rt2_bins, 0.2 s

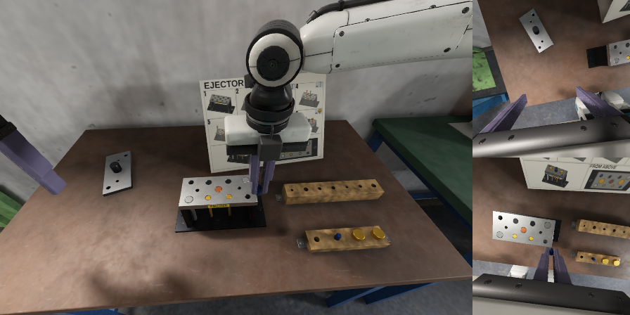R 395 -50 177, -1 -1 -100, 7 -100 1, 10. L 346 373 250, 0 0 -100, 0 -100 0, 128. Base. Camera 151 0 507, 71 0 -71, 0 -100 0

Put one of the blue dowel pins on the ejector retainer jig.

0 140 162 128 128 128 128 255 128 128 128 128 128 128 0 128 128 128
